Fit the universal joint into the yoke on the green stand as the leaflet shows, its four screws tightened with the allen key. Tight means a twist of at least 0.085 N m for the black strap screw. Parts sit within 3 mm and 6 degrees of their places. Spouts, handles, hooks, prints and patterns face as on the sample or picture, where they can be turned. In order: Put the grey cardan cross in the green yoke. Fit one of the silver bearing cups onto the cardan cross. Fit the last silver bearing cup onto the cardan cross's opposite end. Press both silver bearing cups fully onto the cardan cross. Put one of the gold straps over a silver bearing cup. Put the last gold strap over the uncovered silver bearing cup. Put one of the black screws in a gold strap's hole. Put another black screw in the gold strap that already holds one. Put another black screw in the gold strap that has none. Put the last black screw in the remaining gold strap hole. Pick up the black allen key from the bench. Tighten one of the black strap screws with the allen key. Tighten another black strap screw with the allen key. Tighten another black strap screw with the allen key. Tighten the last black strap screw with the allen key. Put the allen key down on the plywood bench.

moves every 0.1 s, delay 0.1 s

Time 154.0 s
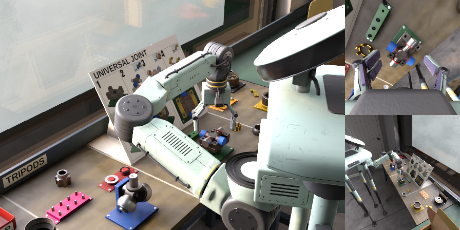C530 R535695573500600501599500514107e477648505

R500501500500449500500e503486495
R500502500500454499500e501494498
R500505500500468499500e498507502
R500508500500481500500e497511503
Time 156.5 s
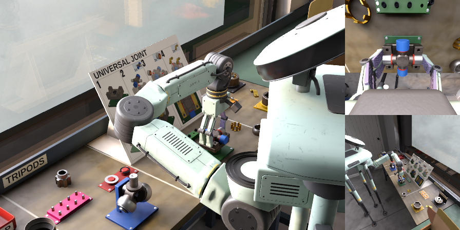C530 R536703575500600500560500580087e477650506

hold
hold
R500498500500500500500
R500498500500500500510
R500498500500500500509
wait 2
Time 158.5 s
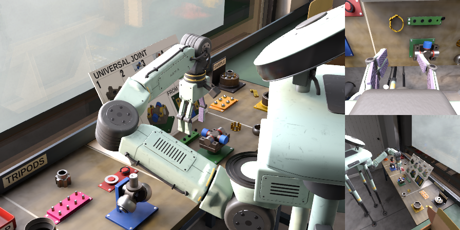C530 R515683559500600501562499578074e468643484

R454500465e485510453
R454500465499502500500e489507452
R455500465499502501500e496496449
R455500465499502501500e498498450
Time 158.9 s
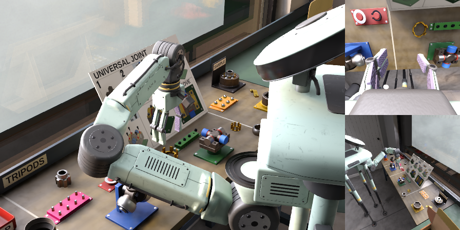C530 R497683544501600501565499576074e462648464

R455500465499502500500e500501453
R455501466500502500500e505495453
R454501465500502500500e507496455
R455500465499502501500e506502462
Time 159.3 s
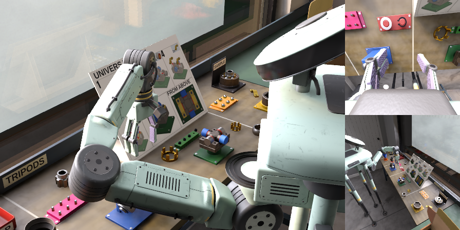C530 R478683529501600501567499574074e462647444

R454500465499502501500e510497463
R455500465e511496465
R455499464500502500500e509502469
R455500466500502500500e506508475
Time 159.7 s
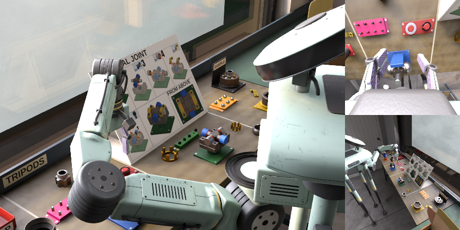C530 R460683515500600500569500572074e466646428

R453501465500502500500e509501477
R454500465499502501500e512492479
R454499464499502501500e509496483
R455501466500502501500e504504488
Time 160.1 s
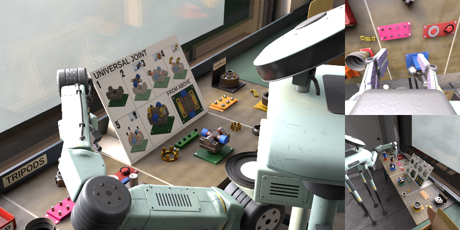C530 R441683500501600500571499570074e469647418

R455505466500502500500e502509490
R457511467500502501500e501509492
R461519470500502501500
R470534478
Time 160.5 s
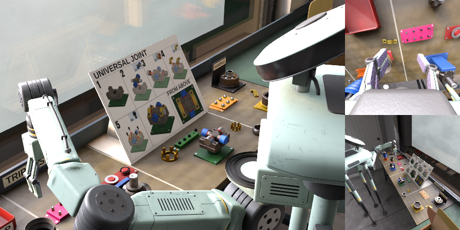C530 R423685486501600500573499568074e471649414

R482545487499501501500
R493546495499501501500e498522493
R498539499e500517493
R500527500
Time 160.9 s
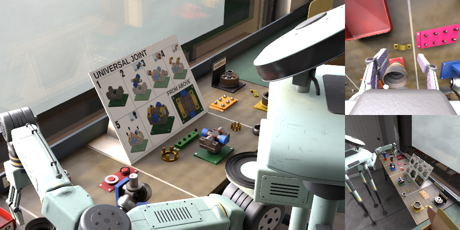C530 R414701479500600500575500566074e470659410

R501518501
R500508501
hold
hold
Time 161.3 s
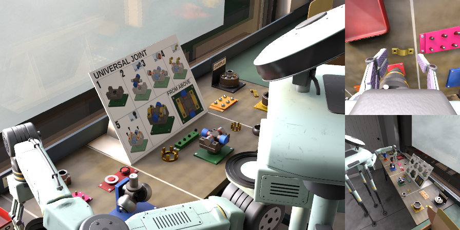C530 R414709479500600500575500567074e469663409

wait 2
R500504500500501500496
R501508500
R501513500
R500515501
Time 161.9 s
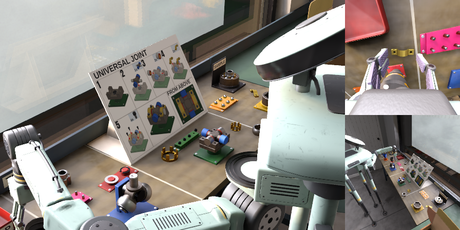C530 R414711479500600500575500566070e469663409

R500513500
R500509500
R500504500
hold
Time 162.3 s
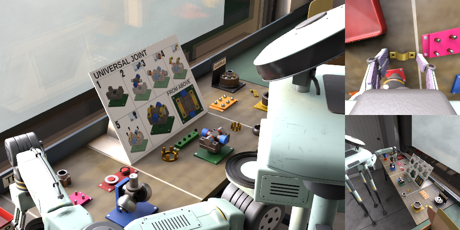C530 R414716479500600500575500566070e469666408

hold
R500500500500500500488
hold
hold
hold
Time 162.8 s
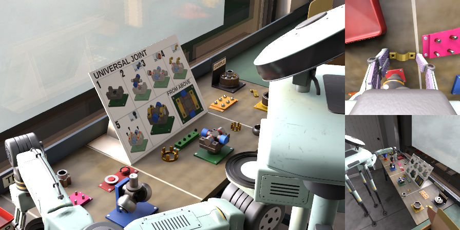C530 R414716479500600500575500566066e469667408

hold
hold
R500500500500500500496
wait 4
R500493500
R500484500e501489501
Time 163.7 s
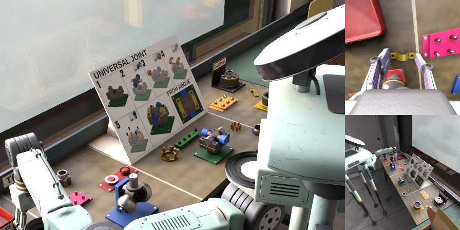C530 R414716479500600500575500566062e469667408

R500469500e502481502
R500456500e501476506
R503448502500501500500e501475508
R508447506500503500500e504466509
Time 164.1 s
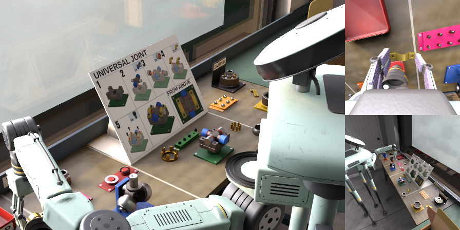C530 R414702479500600500575500566062e470660410

R519453515500506500500e507461509
R530462523500510500500e506469508
R540477529500513499500e502483508
R544488532500514499500e499492508
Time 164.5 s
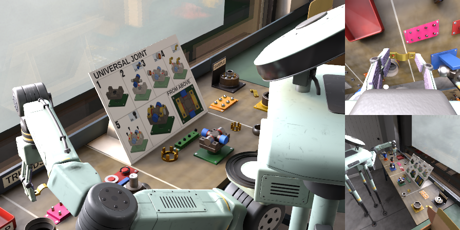C530 R424684486499600500582501557062e472647413

R545496534500515499500e497496510
R547499536500516499500e495496513
R547500535500515500500e494497515
R546501534500515499500e493497518
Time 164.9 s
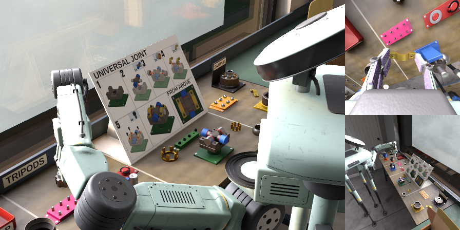C530 R442682500500600500592501539062e471644417

R546501534500515499500e493496521
R547500535501515499500
R546500534501515500500e489503529
R545500534500515499500
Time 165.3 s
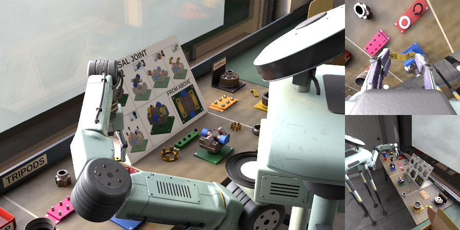C530 R461682515500600500598501518062e468642426

R545500535500515499500
R547500536500516499500
R546500534501516500500
R546500534501515500500e499493541
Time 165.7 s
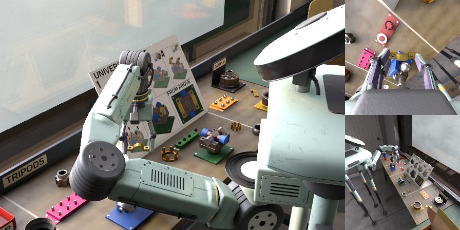C530 R480683529500600499600500496062e464642441

R546500534501515500500e502491544
R546500534500515499500e504493546
R545501534500515499500e506495548
R546502535500515499500e509497550
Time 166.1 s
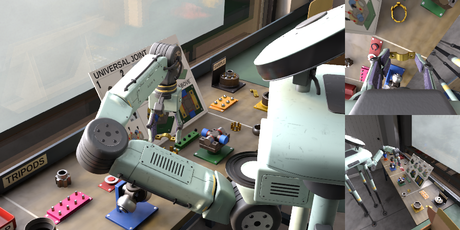C530 R499683543500600500597500475062e465639459

R546505534501515500500e511498549
R546508534501516500500e513501550
R543513532501515500500e514504546
R539518529501514499500e514507542
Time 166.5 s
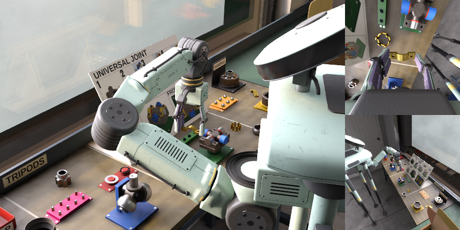C530 R518685557500600499589500454062e469638480

R532520524501512500500
R524519519501509500500
R513516510500505500500
R504513503500503499500
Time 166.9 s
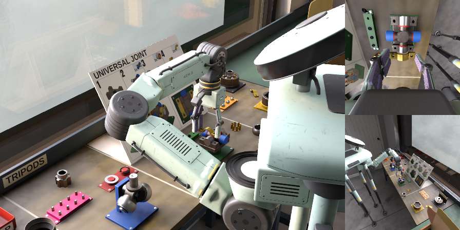C530 R530693566499600500581500441062e474641495

R500507500
hold
R500500500
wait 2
R500505500
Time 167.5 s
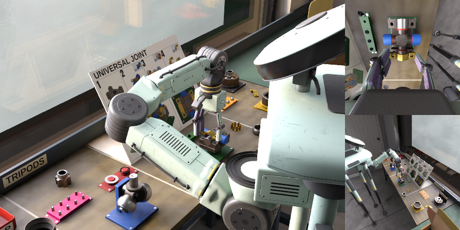C530 R530696567500600500580500440062e474643497

R500509501
R500511501
R500509500500501500510
R500506500
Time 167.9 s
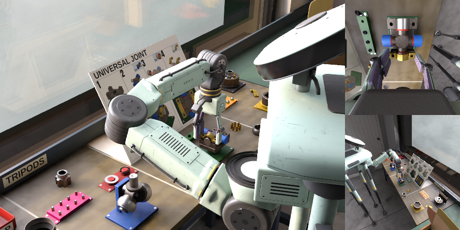C530 R530699567500600500580500440062e474644497

hold
hold
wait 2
R500493500
R500486500e503491498
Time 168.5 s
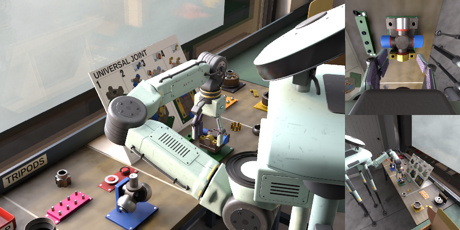C530 R530700567500600500579500439072e473645497

R500477500e505486497
R500472500
R500476500
R500484500
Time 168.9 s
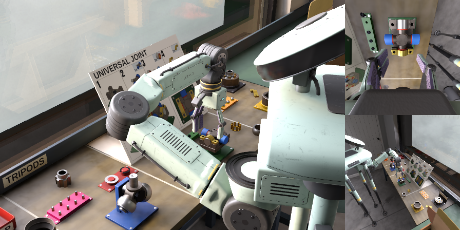C530 R530692567500600500579500439072e475641496

R499493500
R500497500
hold
hold
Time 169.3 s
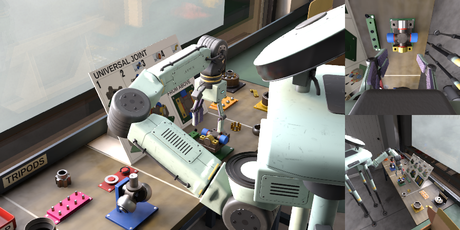C530 R530687567500600500579500439072e476640496

hold
B499498500
B496494500
B493490500
B489485500
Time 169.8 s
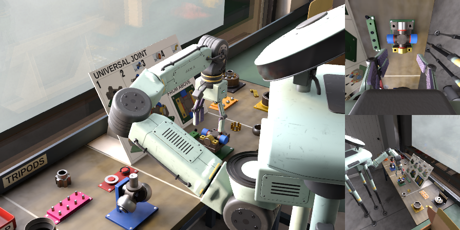C530 R531687568500600500579500439072e476639497

B486481500
B484476500
B481473500
B479469500
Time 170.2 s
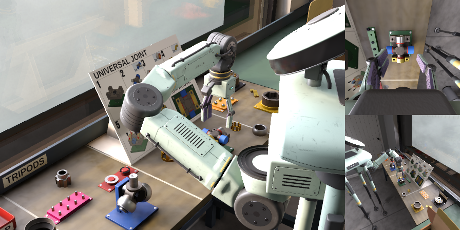C530 R539687575500600500579500439072e483640503

B477467500
B475464500
B473461500
B471458500
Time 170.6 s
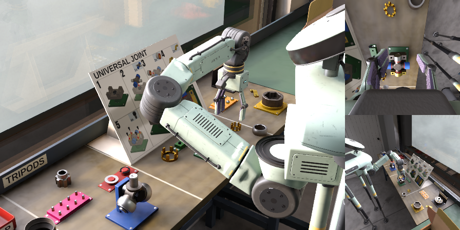C530 R551687587500600500579500439072e495640514

B470456500
B469455500
B468453501
B468454501
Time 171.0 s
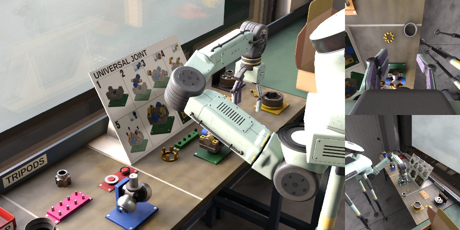C530 R567687602500600500579500439072e510640529

B468454500
B467453500
B468454500
B468454500
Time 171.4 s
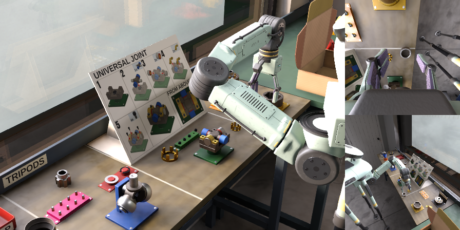C530 R584687618500600500579500439072e527639545

B469456500
B471458500
B472460500
B474463500
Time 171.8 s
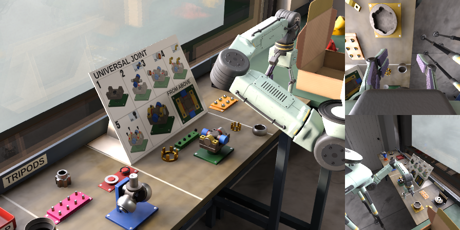C530 R599687633500600500579500439072e543640560

B476466500
B479469500
B481473500
B484476500
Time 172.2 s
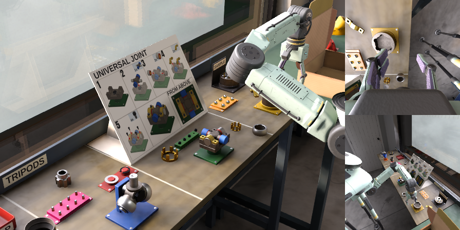C530 R611687645500600500579500439072e555639572

B487481500
B490485500
B492489500
B495493500
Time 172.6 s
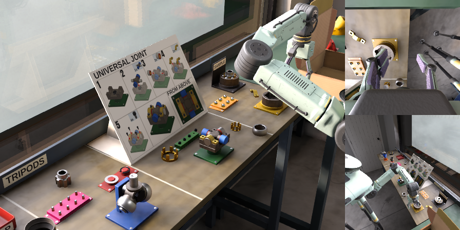C530 R618687651500600500579500439072e563639579

hold
hold
hold
hold
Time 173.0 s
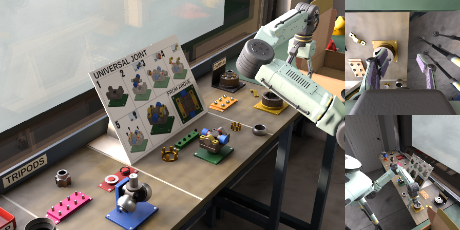C530 R619687652500600500579500439072e564639581

hold
hold
R496501503500502500503
R492502507500504500500
R484505514500508500500
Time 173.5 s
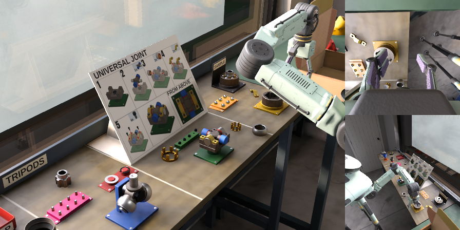C530 R618688652500600500578500438074e564640581

R478508520500512500500
R471510526500516500500e499514509
R467512530500518500500e500514510
R465512531501518501500e501514511
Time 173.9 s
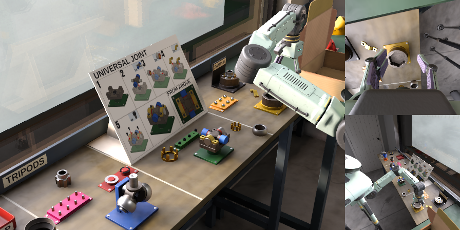C530 R608691661501600499566499425075e563645584

R465513531501519501500e503515513
R466513531501519501500e505514515
R466514531500519500500e506514514
R468516529501518500500e506514515
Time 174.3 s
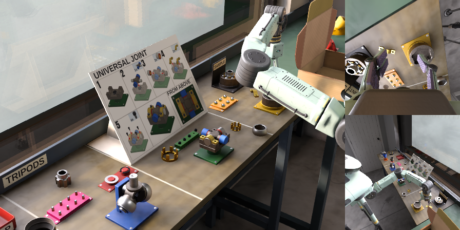C530 R594696674500600499544499410075e565651589

R472518525501516501500e506513513
R480522518501512501500e504512510
R489524511501509501500
R495520504
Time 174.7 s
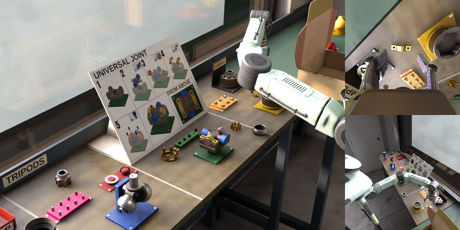C530 R584704683501600499524499403075e567656595

R499514501501502500500
R500506500
R500502500
hold
